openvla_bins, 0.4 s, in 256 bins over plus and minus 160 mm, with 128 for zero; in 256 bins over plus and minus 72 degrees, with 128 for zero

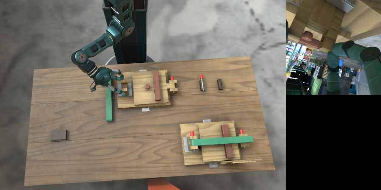R -114 -81 1196, 70 8 71, -12 -97 23, 45, tips 0 -79 156, 6 3 150, -5 3 149. Base. Camera 1221, -1 -30 -95

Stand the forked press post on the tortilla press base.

123 122 103 128 128 128 83 128 110 119 137 134 136 119 134 136 128 128 128
